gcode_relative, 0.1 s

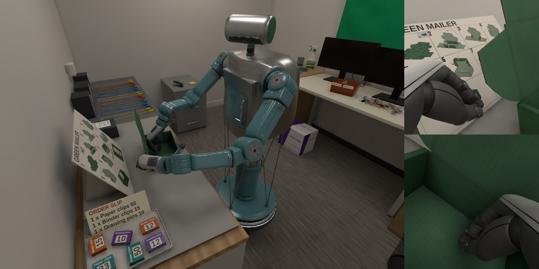R 581 -20 828, -10 19 -98, 99 -6 -11, 0, tips 14 44 123, 22 49 125, 5 47 123. L 664 179 910, 8 -63 -77, -88 32 -35, 0, tips 14 -43 124, 21 -52 126, 4 -52 125. Base. Camera 719 895 1493, -33 -78 -54, -92 40 -1

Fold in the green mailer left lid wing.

T1 G91 G1 X0.0 Y0.0 Z0.0 A0.0 B0.0 C0.0 S0.3
T2 G91 G1 X5.2 Y-4.8 Z0.0 A-2.6 B2.4 C2.0 S0.3
